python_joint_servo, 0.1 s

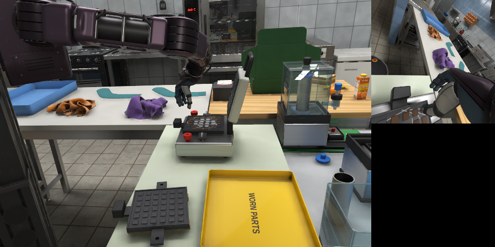R joints 80 30 -103 83 114 -49 -60, 486 -27 995, 1 -5 -100, -15 99 -5, 37, tips 12 14 105, 18 63 106, 3 65 105, -10 64 103, -23 64 92. Torso joints 812. Base. Camera 35 -906 1335, 42 82 -39, 88 -48 -7
arm.servo_j([1.393, 0.531, -1.799, 1.447, 1.984, -0.859, -1.048])
arm.gripper.move(0.037)
arm.move_thumb(0.012, 0.014, 0.105)
arm.move_index(0.018, 0.063, 0.106)
arm.move_middle(0.003, 0.065, 0.105)
arm.move_ring(-0.010, 0.064, 0.103)
arm.move_little(-0.023, 0.064, 0.092)
torso.move(0.812)
base.move(0.000, 0.000, 0.000)

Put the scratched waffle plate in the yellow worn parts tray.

arm.servo_j([1.404, 0.519, -1.776, 1.444, 2.047, -1.102, -1.401])
arm.gripper.move(0.026)
arm.move_thumb(0.013, 0.019, 0.104)
arm.move_index(0.018, 0.058, 0.105)
arm.move_middle(0.003, 0.062, 0.105)
arm.move_ring(-0.010, 0.063, 0.103)
arm.move_little(-0.022, 0.064, 0.091)
torso.move(0.813)
